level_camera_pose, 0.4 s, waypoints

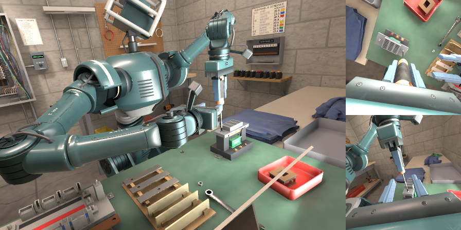R 96 180 557, 55 5 83, 83 0 -55, 44. L 145 170 643, 0 100 0, -64 0 -77, 33. Base. Camera 401, -3 33 94, 99 10 0
R524545389555505583583500445044 L536543411500600500436500423033 B500500500

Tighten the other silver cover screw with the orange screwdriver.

L536544411499600500400499506000
